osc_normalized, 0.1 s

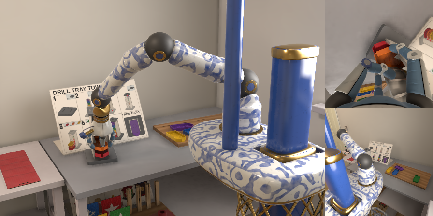R 436 408 73, 32 -8 -94, 92 -22 33, 52, tips 0 28 103, 33 16 147, -33 16 147. Base. Camera -950 909 688, 83 -47 -29, -50 -87 -2

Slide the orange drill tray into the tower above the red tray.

[0.000, 0.000, 0.000, 0.000, 0.000, 0.000, 0.31, 0.000, 0.000, 0.000, 0.199, 0.045, 0.037, -0.199, 0.044, 0.037, 0.000, 0.000, 0.000]
